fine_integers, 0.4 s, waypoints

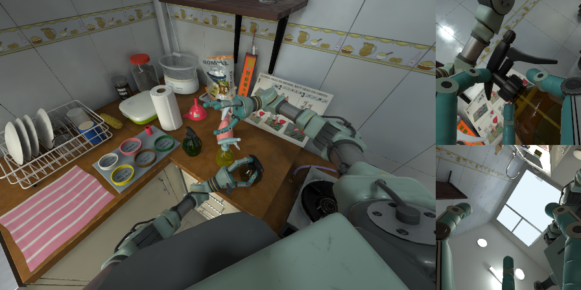R 535 -200 300, -5 100 2, -100 -5 -1, 111, tips 0 -63 150, 55 32 150, -55 32 150. L 390 -296 127, -4 -93 37, -90 -12 -41, 59, tips 0 36 146, 31 -17 146, -37 -20 146. Base. Head -22 49. Camera 99 -33 673, 61 -25 -75, -38 -92 0
53524,-19993,30013,-12328,11578,12496,11097,0,-6326,15003,5499,3187,15038,-5516,3176,15032,39006,-29619,12681,7057,-11977,17076,5892,0,3603,14644,3053,-1682,14594,-3660,-1954,14624,0,0,0,-3902,8501

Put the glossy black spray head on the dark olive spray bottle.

53521,-20001,30014,-12334,11579,12492,14154,0,-8225,14603,7099,4087,14638,-7116,4076,14632,38953,-29642,12643,7085,-11956,17036,5939,0,3678,14657,3101,-1854,14651,-3660,-1654,14724,13,-3,5,-3900,8501
